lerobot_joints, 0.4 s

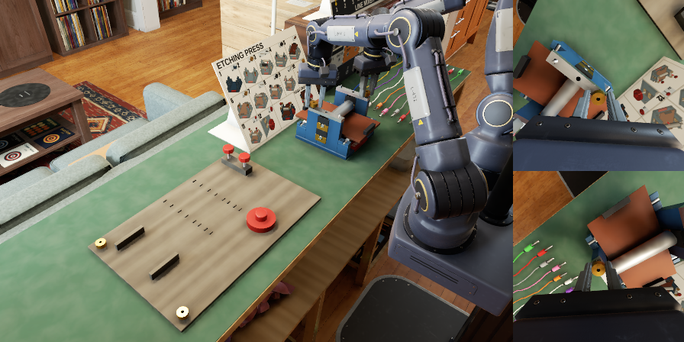R joints 7 24 20 101 -31 65 -126, 448 -195 150, 0 0 -100, 46 89 0, 23. L joints -46 56 -34 65 9 72 147, 539 -25 150, 0 0 -100, 80 60 0, 30. Torso joints 531. Base. Camera -19 932 773, 49 -60 -64, -77 -64 1
{"right_j1.pos": 6.7, "right_j2.pos": 23.6, "right_j3.pos": 19.8, "right_j4.pos": 100.7, "right_j5.pos": -30.5, "right_j6.pos": 65.0, "right_j7.pos": -125.9, "right_grip.pos": 21, "left_j1.pos": -45.9, "left_j2.pos": 56.1, "left_j3.pos": -33.8, "left_j4.pos": 65.2, "left_j5.pos": 9.4, "left_j6.pos": 72.3, "left_j7.pos": 146.5, "left_grip.pos": 27, "t1.pos": 530.6, "forward.pos": 0.0, "left.pos": 0.0, "turn_left.pos": 0.0}

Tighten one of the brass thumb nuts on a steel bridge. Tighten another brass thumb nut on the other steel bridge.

{"right_j1.pos": 6.7, "right_j2.pos": 23.6, "right_j3.pos": 19.8, "right_j4.pos": 100.7, "right_j5.pos": -30.5, "right_j6.pos": 64.9, "right_j7.pos": -125.7, "right_grip.pos": 0, "left_j1.pos": -45.7, "left_j2.pos": 56.1, "left_j3.pos": -33.7, "left_j4.pos": 65.0, "left_j5.pos": 9.4, "left_j6.pos": 72.6, "left_j7.pos": 146.4, "left_grip.pos": 0, "t1.pos": 530.6, "forward.pos": 0.0, "left.pos": -0.1, "turn_left.pos": 0.0}
